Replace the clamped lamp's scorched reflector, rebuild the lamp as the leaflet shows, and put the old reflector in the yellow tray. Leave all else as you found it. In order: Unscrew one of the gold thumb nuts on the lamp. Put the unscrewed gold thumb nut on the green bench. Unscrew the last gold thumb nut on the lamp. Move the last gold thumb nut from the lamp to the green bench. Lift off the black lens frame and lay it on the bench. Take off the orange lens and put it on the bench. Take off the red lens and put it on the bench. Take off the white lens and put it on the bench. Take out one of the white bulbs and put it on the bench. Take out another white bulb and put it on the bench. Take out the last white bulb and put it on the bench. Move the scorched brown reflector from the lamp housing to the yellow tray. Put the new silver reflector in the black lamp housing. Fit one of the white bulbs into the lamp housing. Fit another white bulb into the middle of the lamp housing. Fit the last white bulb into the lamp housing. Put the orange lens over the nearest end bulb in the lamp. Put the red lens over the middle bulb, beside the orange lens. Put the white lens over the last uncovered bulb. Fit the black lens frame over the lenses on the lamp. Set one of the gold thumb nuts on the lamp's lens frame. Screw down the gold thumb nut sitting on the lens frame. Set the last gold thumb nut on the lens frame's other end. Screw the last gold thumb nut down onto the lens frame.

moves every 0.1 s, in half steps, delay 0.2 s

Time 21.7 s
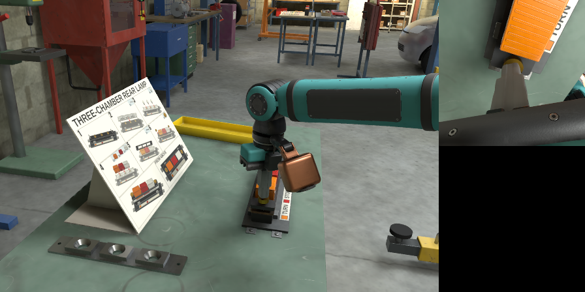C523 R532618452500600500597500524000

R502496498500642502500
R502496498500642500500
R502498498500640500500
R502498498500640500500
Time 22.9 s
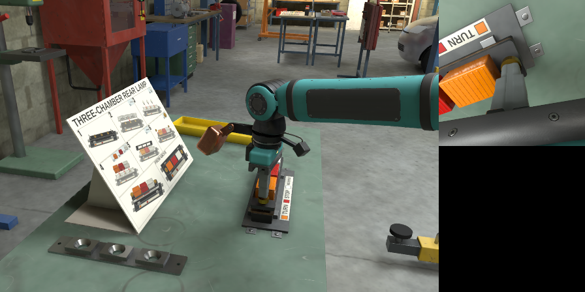C523 R532618452500600500451500413000

R502498498500642500500
R502498498500642500500
R502498498502640500500
R502498498502640500500
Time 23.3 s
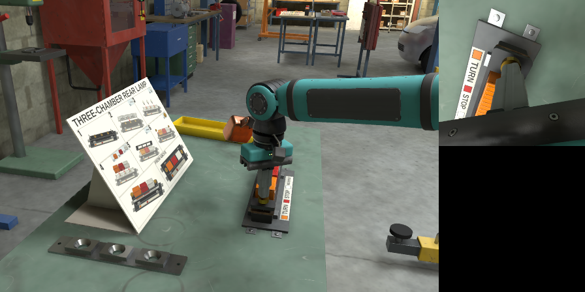C523 R532618452500600499404500472000

R502498500502640500500
R502498500500640500500
R502498500500640500500
R502496498498640500500
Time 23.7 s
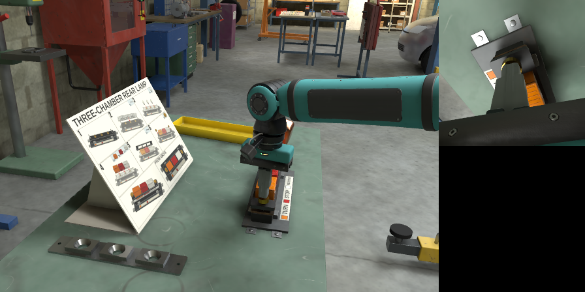C523 R532618452500600500412500547000

R502496498498640500500
R502498498498634500500
R502510498500598498500
R502520498500548498500
